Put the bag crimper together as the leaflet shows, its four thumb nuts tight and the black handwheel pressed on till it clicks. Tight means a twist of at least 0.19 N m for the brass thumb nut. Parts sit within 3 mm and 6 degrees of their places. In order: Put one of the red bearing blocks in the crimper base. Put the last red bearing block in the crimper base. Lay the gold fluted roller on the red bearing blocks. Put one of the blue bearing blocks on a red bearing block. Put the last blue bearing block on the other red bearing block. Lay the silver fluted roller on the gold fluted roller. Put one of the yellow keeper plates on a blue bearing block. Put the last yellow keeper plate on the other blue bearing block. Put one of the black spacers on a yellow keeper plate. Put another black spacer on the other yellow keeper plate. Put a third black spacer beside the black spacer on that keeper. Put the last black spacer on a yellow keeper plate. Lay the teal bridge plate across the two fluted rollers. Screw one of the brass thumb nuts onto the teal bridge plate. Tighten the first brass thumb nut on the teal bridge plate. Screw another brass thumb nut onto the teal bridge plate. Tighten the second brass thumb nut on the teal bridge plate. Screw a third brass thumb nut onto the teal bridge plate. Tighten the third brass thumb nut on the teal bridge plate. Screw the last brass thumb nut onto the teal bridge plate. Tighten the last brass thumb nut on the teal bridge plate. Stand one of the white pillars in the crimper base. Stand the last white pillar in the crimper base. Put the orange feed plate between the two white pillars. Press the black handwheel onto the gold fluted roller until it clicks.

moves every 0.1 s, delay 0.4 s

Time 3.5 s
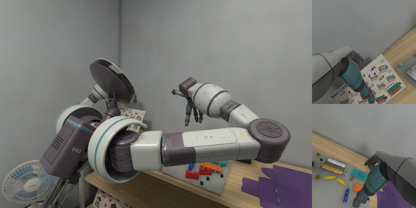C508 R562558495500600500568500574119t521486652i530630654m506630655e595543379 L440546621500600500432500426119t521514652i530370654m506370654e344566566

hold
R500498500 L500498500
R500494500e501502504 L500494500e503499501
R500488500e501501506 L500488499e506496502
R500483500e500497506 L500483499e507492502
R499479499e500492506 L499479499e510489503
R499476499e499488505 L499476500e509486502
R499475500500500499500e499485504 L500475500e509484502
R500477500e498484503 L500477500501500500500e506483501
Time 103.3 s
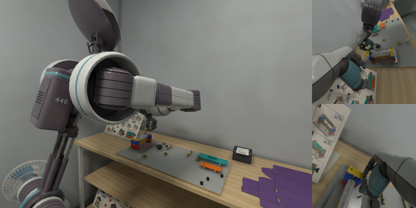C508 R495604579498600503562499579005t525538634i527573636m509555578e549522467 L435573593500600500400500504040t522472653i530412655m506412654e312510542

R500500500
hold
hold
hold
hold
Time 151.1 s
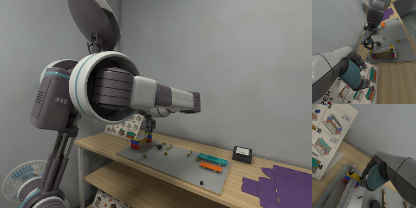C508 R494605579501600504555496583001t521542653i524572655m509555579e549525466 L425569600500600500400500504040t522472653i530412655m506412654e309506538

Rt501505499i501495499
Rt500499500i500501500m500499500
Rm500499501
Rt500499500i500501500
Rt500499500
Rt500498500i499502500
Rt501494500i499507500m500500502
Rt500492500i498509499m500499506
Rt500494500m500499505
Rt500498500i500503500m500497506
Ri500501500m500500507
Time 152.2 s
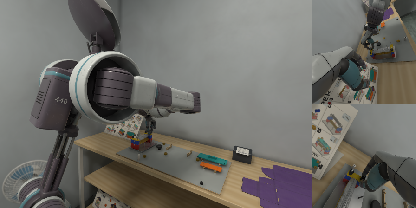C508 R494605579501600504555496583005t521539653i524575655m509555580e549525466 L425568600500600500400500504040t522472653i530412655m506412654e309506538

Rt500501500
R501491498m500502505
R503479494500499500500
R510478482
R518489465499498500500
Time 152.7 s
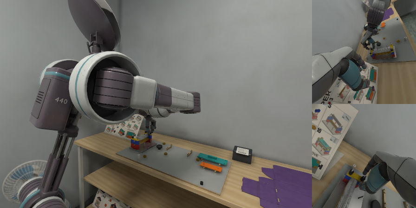C508 R494605579501600504555496583014t521533653i523583655m509553589e549525466 L425568600500600500400500504040t522472653i530412655m506412654e309506538

R526500454499497500500
R528504452
R527507452499498501500
R526508453499497500500
R526508453498497500500
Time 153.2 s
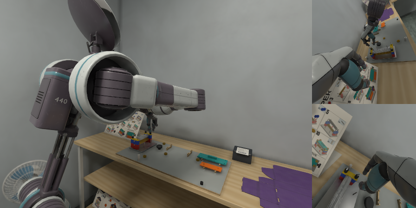C508 R499598569501600504553496584014t521534653i523583655m509554593e560519456 L424569600500600500400500504040t522472653i530412655m506412654e309506538

R526508452498497501500
R527508452499497501500
R527509452499498500500
R527508452499498500500
R526508453499497501500
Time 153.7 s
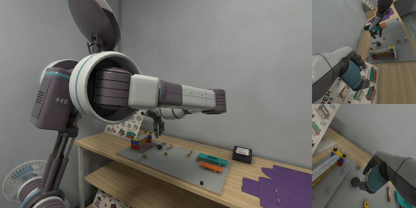C508 R513601545501600504549496587014t521534653i523583655m509554593e575519432 L424569600500600500400500504040t522472653i530412655m506412654e309506538

R526508453499497501500
R526507453499497500500e511493446
R526507453499498500500
R526507453498498500500
R526508452498497501500
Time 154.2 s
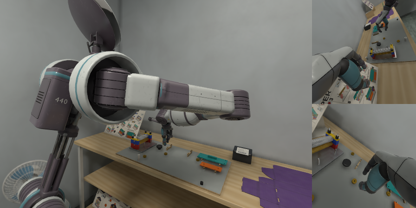C508 R527606520500600503545497589014t521534653i523583655m509554593e585519404 L425569600500600500400500504040t522472653i530412655m506412654e309506538

R526507453499497501500
R526508453500498500500e497492440
R526508453499498500500
R526507454499497500500
R527507454499497501500
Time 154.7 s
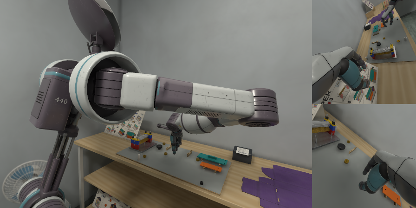C508 R542609495500600502540498592014t521534653i523583655m509554593e588516373 L425569600500600500400500504040t522472653i530412655m506412654e309506538

R527507453499498501500
R527507453499498500500
R526508453499497500500e480493448
R526509454e479492452
R521511463500498500500e482497464
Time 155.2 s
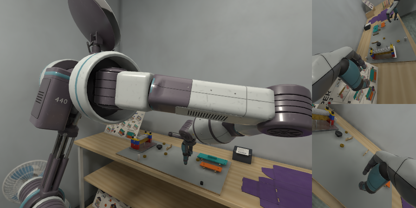C508 R557613468500600501535499593014t521534653i523583655m509554593e582513343 L425569600500600500400500504040t522472653i530412655m506412654e309506538

R513516476e489503479
R506513488e494507491
R503506496e498503497
R501501500
hold
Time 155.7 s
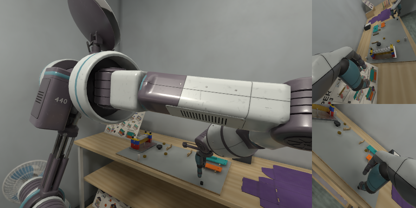C508 R568618448500600501532499595014t521534653i523583655m509554593e573511321 L424568600500600500400500504040t522472653i530412655m506412654e309506538

hold
hold
hold
R500503500499500501500
R500505499
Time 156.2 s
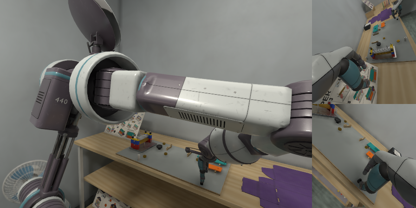C508 R569620447500600500532499595014t521534653i523583655m509554593e573512321 L425568600500600500400500504040t522472653i530412655m506412654e309506538

R500506499
R500506500
R500506500
R500505500
R500505500
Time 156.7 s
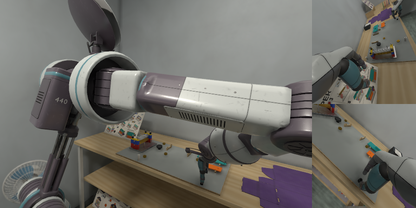C508 R569622446500600499532501595014t521534653i523583655m509554593e573512321 L425569600500600500400500504040t522472653i530412655m506412654e309506538

R500506500
R500507500
R500506500
R500505500
R500505500
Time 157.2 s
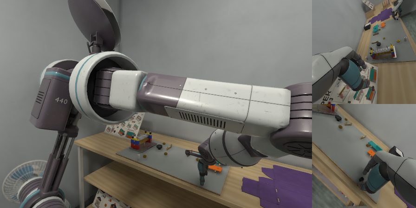C508 R569626446500600499532501595014t521534653i523583655m509554593e574513323 L425568600500600500400500504040t522472653i530412655m506412654e309506538

R500506500
R500500500
hold
hold
hold
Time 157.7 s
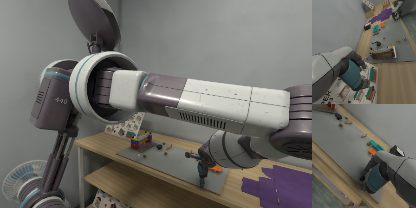C508 R569627447500600500532500595014t521534653i523582654m509554593e574514324 L424568600500600500400500504040t522472653i530412655m506412654e309506538

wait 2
Rt500502500i500499500
Rt500504500i500496500
Rt500504500
Rt500504500i500496500
Rt500504500i501496500
Ri501496500
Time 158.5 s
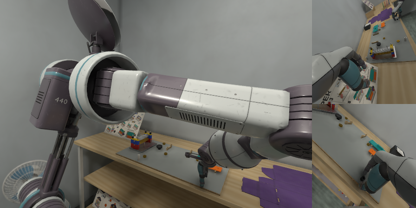C508 R569627446500600500532500595013t521535653i523582655m509554593e574514324 L425568600500600500400500504040t522472653i530412655m506412654e309506538

Rt500504500i501495500
Rt500504500i501495500
Rt500504500i500495500
Rt499500500i500498500
R500501499t500504499i500494498m500500499
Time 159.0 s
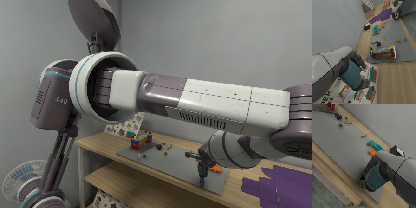C508 R569627447500600500532500595005t522540653i524577655m509554593e574514324 L425568600500600500400500504040t522472653i530412655m506412654e309506538

R500501499t501508497i502490496m500499496
R499499500t501511496i502488496
R495489505m500500496
R489480512t501511497m500500496
R478480523500501500500m500500496
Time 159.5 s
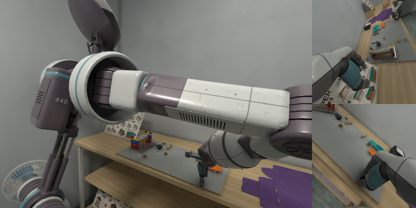C508 R569627446500600500532500595002t521542653i524575655m509554592e574514323 L424569600500600500400500504040t522472653i530412655m506412654e309506538

R468484532500503500500i502489497m500500496
R463487537500503500500e518506540
R463488538500503500500m500500496
R464489537500502500500
R463489537500502500500m500500496
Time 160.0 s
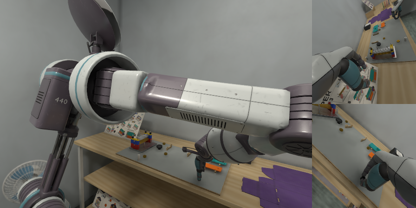C508 R562620453499600500533500594000t522544653i524574655m509554585e577514329 L424568600500600500400500504040t522472653i530412655m506412654e309506538

R463488537500503500500e513509554
R463488537500503500500m500501498e511508557
R464488537500503500500e508507559
R463490536500503500500e505509560
R463488537e502508561
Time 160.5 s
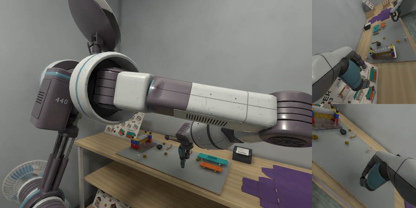C508 R541614474499600500538501592000t522544653i524574655m509554580e585519355 L425568600500600500400500504040t522472653i530412655m506412654e309506538

R463489537500502499500e499508563
R464488537500503500500e495508563
R463488536500503500500e492507562
R463489537500503500500e488506562
R463489537500503499500e485505561
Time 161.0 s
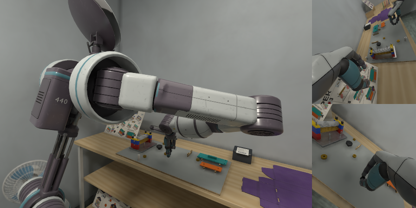C508 R521608493499600500543500590000t522544653i524574655m509555579e587523386 L425569600499600500400499504040t522472653i530412655m506412654e309506538

R464488537e482503559
R463489536500502500500e480503557
R463489537501503500500
R464488537501503500500
R464488537500503500500
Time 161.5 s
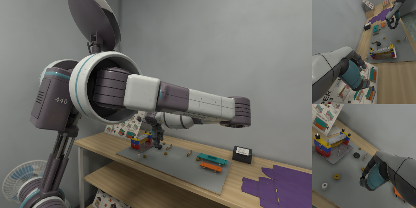C508 R504602511499600500547501588000t522544653i524574655m509555579e580526418 L425568600500600500400500504040t522472653i530412655m506412654e309506538

R464488537500503500500
R463489537501503499500
R465492534501502499500
R473500526500501500500
R484507516500501500500
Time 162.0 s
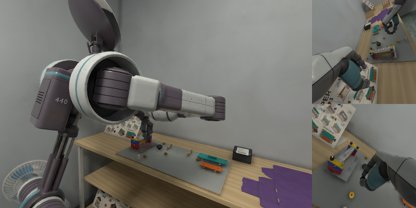C508 R484596530499600499552501585000t522544653i524574655m509555579e565527446 L425568600500600500400499504040t522472653i530412655m506412654e309506538

R494507507501501500500
hold
hold
R500500499
R499500500
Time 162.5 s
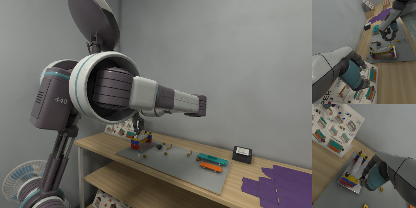C508 R470595543500600499555501584000t522544653i524574655m509555579e554528460 L424569600500600500400500504040t522472653i530412655m506412654e309506538

hold
hold
R500500500
hold
hold
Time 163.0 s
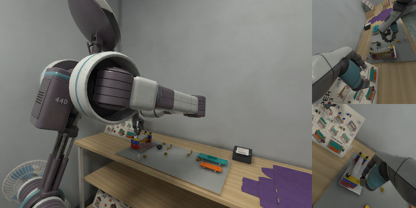C508 R470595543500600500555500584000t522544653i524574655m509555579e554528460 L425568600500600500400500504040t522472653i530412655m506412654e309506538

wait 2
R499501499501500499500
R499501499503500499500
R500501499503500499500
R500503499502500499500
R500505500
R500506500
R500506500
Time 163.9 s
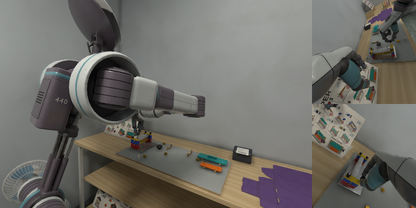C508 R470596543500600503555497584000t522544653i524574655m509555579e554529460 L425569600500600500400500504040t522472653i530412655m506412654e309506538

R500506500
R500505500
R500505500
R500506500
R500506500
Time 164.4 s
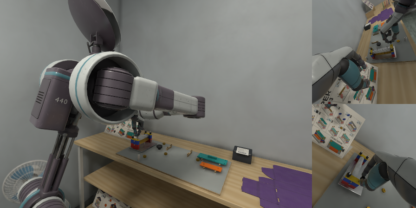C508 R470598543501600504555496584000t522544653i524574655m509555579e553530460 L425569600500600500400500504040t522472653i530412655m506412654e309506538

R500506500
R500506500t502510497m500501500
R500506500
R500505500
R500506500
